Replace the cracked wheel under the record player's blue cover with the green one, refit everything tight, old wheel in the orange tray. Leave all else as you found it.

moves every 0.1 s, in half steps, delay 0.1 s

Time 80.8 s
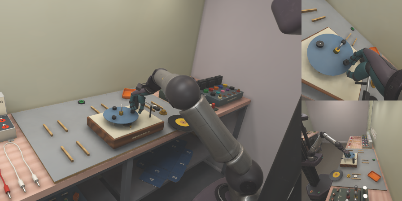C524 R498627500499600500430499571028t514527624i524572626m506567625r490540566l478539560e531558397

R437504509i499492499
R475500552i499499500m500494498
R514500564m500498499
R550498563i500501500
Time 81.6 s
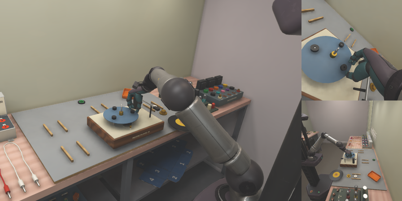C524 R495628507500600500430500571028t515524625i524567625m506567625r490540566l478539560e528561403

R486494462502514499500t501508499i500497500m500497499r500501499l501501499e498498457
Rt501511500i500496500m500496500r500501500l501500500e496502480
R502498499500508500500r500500501
R504498502t500497500i500496500m500496500
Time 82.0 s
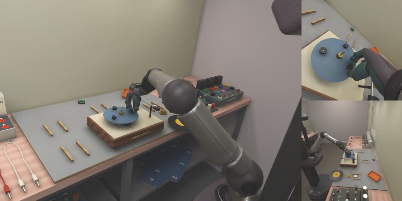C524 R493627500500600500433500575018t515530624i524563625m506563625r490541565l479539559e528560396

Rt500503499i500499500m500499500
Rt501510497i500498499m500498499r500500498l500500499
R503498500500496500500t501516496i499496499m500496498r500500497l500500497
R503494500500474500500t501517495i499495498m499495497r500500497l501500497
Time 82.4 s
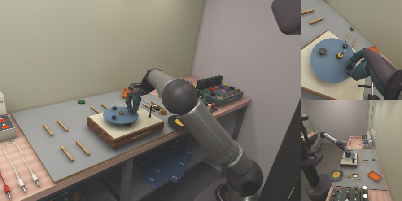C524 R493627500500600500434500575016t515530624i524561625m507561625r490540566l479539560e528560396

R501488502501454502500r500500497
R503478503501448502500m500495498r500500497l501501497
R501464502501456502500i499494498r500500497
R500434500501474502500r500500497l500500498
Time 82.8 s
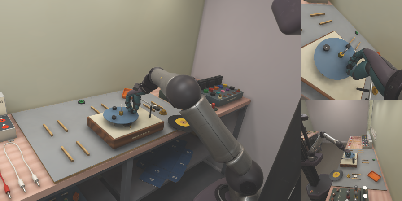C524 R493627500500600500421500561014t517531624i524561625m506560624r490540562l480539556e531557401

R493412495500486500500t500512497i499496499r500500497l500500498
R461420481498492501500t500503499i500499500m500498499l500500498
R426440465500492500500t499491504i501502502m500502502r499500507l500500506
R428470467t499493503i501503501m500502502r499501507
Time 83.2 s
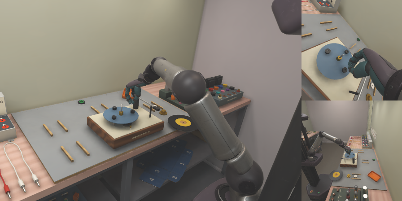C524 R491614499500600500414500551000t516545621i523556624m506556623r491540558l479540553e535555402

Rt499492503i501503501m500503502r500501506
Rt500497501i500500501m500501501
hold
Ri500499500
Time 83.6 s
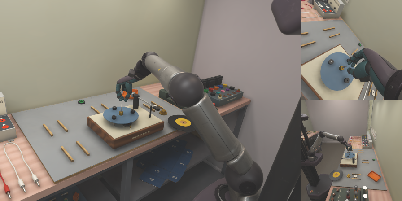C524 R481611495500600500413500549007t515536624i524559625m506559625r490540566l479539560e533556400

hold
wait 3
R506498501500502500500t500498500i500501500m500501500
R525498508500514500500t500487500i500513500m500513500
R545500517500530500500
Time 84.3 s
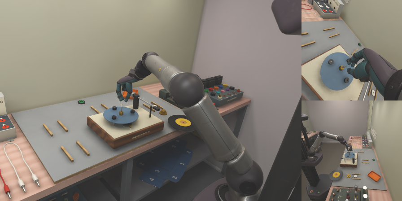C524 R482611495500600500413500549010t515534624i524559625m506559625r490540566l479539560e533556400

R562508524500540500500m500509500
R560516525500540500500
R547532518500530500500
R527544511
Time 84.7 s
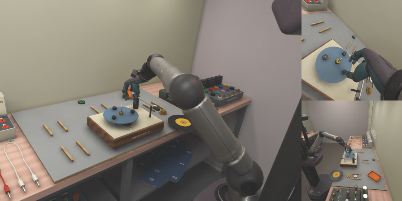C524 R491613499500600500426500567033t515523624i524571625m506571625r490540566l479539560e532556397

R512554505500508500500
R506556501500502500500
R503556500
R504552499
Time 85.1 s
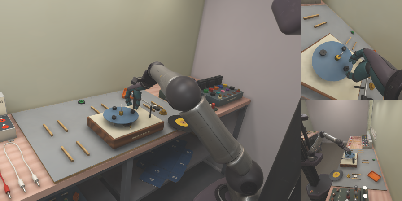C524 R493622500500600500429500570033t515523624i524571625m506571625r490540566l479539560e530558397

R503536500
hold
hold
hold
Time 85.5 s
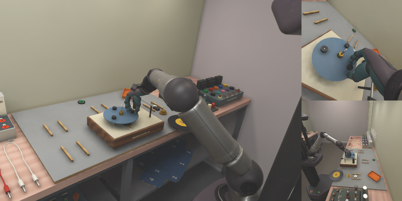C524 R493628500500600500429500570033t515523624i524571625m506571625r490540566l479539560e529559397

R503498500500504500500t500504500i500496500m500496500
R503496500500506500500t500505499i500498499m500498499r500500499
Rt500503500i500497500m500497500r499500500
R504496502t500504499m500498499l500500499
R518498516500498500500t500500501m500499500l500499500
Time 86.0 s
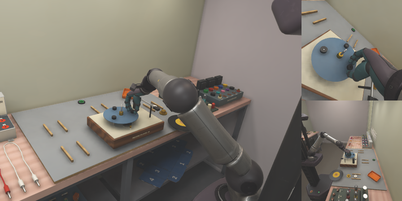C524 R493627500500600500431500572026t515527624i524568625m506568625r490540566l479539560e528560397

R535500526500494500500t500504500i500499500m500498500
R542500509t500498501m500501501
R530500477t500499500m500500501
R490498438t500498500
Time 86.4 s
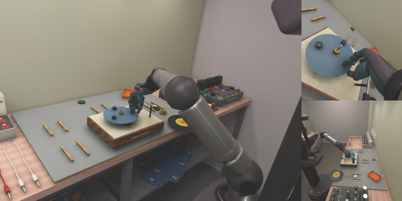C524 R498628503500600500429500570024t515528624i524567625m506567625r490540566l479539560e530559400

R451498426
R424502456
R429502502i500486498
R448502528i499486498m502499499
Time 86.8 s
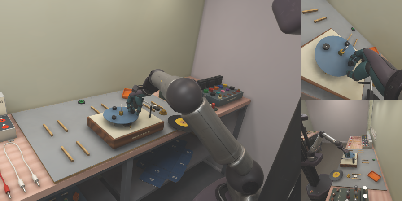C524 R493627497500600501431499572029t515527624i524571626m504571627r490540566l479539560e530558393

R506500555i500497499m501497498
R549500566i500502500m500499499
R567498559
R569498518t493502500e527476514
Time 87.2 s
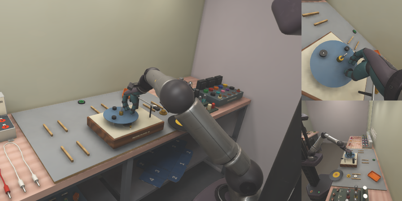C524 R490628502500600499428501570026t528524625i524565625m506566625r490540566l479539560e527562399

R557498468t487504500
R500498419t490506499
R452498408t496502500
R426500452t498500500i501497500
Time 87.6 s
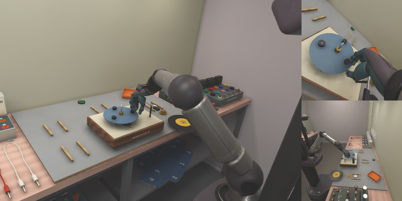C524 R498627500500600501430499572027t515527624i521573626m506566625r490540566l479539560e532557397

R422502497i503488499
R448502528i500487498m503502501
R478502539t501500500m504505502l500501500
R544498562i500499500m501501501
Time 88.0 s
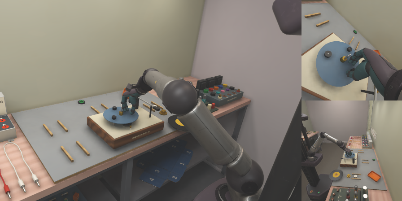C524 R487628499501600500429500571024t514527625i524565625m506566625r490540566l479539560e528561396

R569498557i500502501
R569498518
R557498468t486504499i500502500
R501498421t490506499
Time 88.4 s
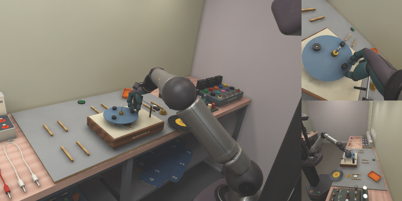C524 R497628505500600500429500571027t518524625i524566626m506567626r490540566l478539560e529560402

R453498409t497501500
R426500452t499500500i501496499
R428502501i502487498
R448502528t501500500i500487498m503500499
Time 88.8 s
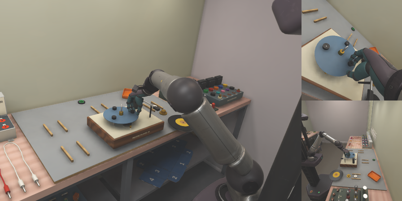C524 R493627497500600501431500572029t514527624i524571626m504571627r490540566l478539560e530558393

R505500556i500497500
R549500566i500501500
R563498560
R544498521t493502499
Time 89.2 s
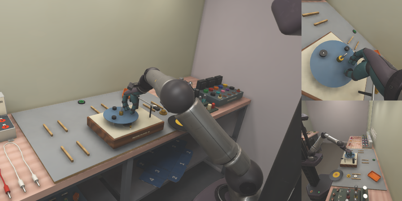C524 R490628502500600499428501570027t527524625i524566625m506567625r490540566l478539560e527561399

R516498479503502500500t483503500i500497501m500496501
R490496456501508502500t491505499i500491500
R488496463500514500500t498500500i500495500m500495500e497496459
Ri499495500m500494500
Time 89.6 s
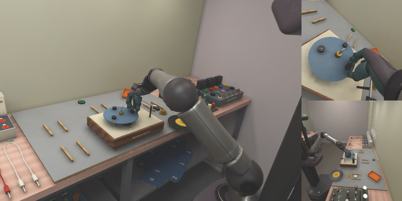C524 R493628501500600500431500572022t515526624i524561626m506563626r490540566l478539560e529560398

Rt501505499i499498499m500498499
R503500500500502500500t501511498i499496499m500497498r500500497l501500498
Rt501515496i499494497m500495496l501500497
Rt501510497i499495498m500496498r500500497
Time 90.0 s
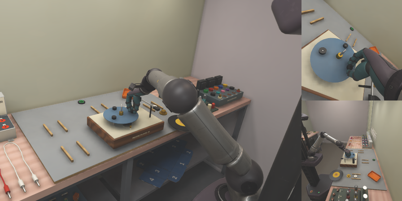C524 R493627500500600500434500575016t515530624i524560625m506560625r490540565l479539559e528560396

R503498500500496500500t501508498r500500497l501500497
R503492500500476500500i499495499
R503486500500454500500r500500497l500500498
R503476500501448502500r500501497l500500498
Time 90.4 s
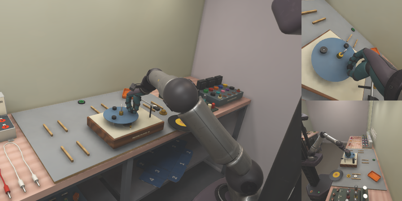C524 R493627500501600500429501570015t515530624i524560625m506560625r490540561l479540555e529559397

R503464500501456502500
R502436499501474502500t499510498i499493498m500496499r500501497l500501498
R495418494t500506499i499496499l500501498
R461422481498494501500t500505499i500498500m500497500r500501498
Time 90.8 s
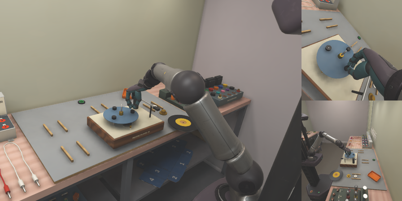C524 R493620500500600501414500551002t516538622i523554624m506556623r490541558l478540553e534555403

R425442463497494500500t499497503i501504502m500502502r500499509l501499507
R429470465499494498500t500497501i501502501m500501501r500499509
R459488479500496500500t500496502i501503501m500503501
Rl500500502
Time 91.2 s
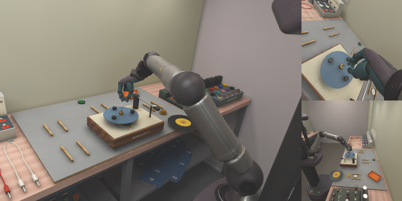C524 R482611495501600500413501549004t515537624i524556625m506557625r490540565l479539559e534555401

hold
R503498500500500500500
hold
hold
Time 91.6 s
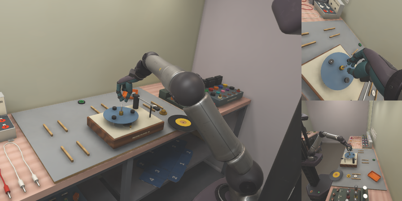C524 R482611495500600500412500548007t515536624i524557625m506558625r490540566l479539560e533555400

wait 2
R507498502t500499500i500501500m500501500
R526498509t500487500i500513500m500513500
R547498518
R563498526m500509500
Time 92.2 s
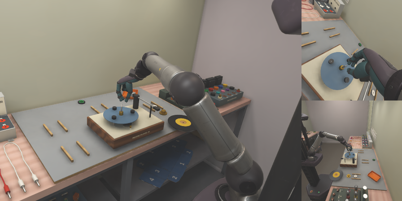C524 R482611495501600500412500548014t515532625i524561626m506562625r490540566l479539560e533555400

R564500527500504500500
R546506521500524500500i500501500
R525514511500546500500
R507520502500564500500
